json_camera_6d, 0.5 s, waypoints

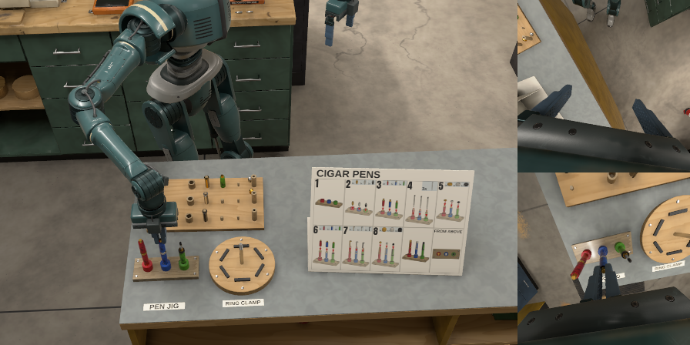R -257 172 1602, 2 68 73, 100 -5 1, 7. L 240 -418 1825, 1 68 73, 58 -60 55, 110. Base. Camera 1441, -1 -68 -74
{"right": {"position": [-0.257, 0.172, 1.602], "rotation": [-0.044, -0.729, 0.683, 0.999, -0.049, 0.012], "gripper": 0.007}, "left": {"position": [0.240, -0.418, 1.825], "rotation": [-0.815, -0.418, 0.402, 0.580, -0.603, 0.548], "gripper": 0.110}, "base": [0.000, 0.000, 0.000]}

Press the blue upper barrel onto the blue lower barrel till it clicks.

{"right": {"position": [-0.258, 0.172, 1.600], "rotation": [-0.044, -0.704, 0.709, 0.999, -0.045, 0.018], "gripper": 0.000}, "left": {"position": [0.240, -0.415, 1.823], "rotation": [-0.814, -0.420, 0.400, 0.580, -0.605, 0.546], "gripper": 0.110}, "base": [0.000, 0.000, 0.001]}
